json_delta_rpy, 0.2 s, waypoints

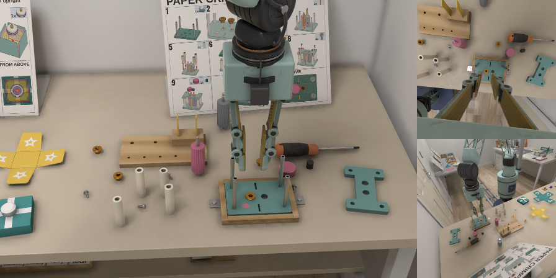R 523 -635 130, 1 -1 -100, -2 -100 1, 31. Base. Camera -322 -510 869, 77 -3 -63, -5 -100 0

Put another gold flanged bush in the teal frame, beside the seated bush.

{"arm": {"position": {"x": 19.4, "y": -6.7, "z": 22.0}, "rotation": {"roll": 0.4, "pitch": 0.3, "yaw": -13.0}, "grip": 0.20}, "base": {"forward": -0.1, "left": 0.1, "turn_left": 0.0}}
